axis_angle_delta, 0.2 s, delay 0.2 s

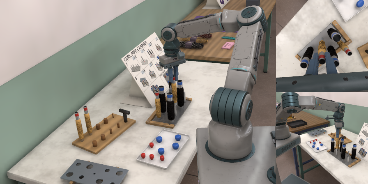R 259 -464 207, 0 0 -100, 83 55 0, 15. Base. Camera 194 993 906, 14 -88 -46, -99 -11 -10

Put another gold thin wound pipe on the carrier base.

position: 0.0 0.0 -5.1; rotation: 0.20 -0.67 -0.71 0.1; gripper: 1.1
base: 0.0 0.0 0.0
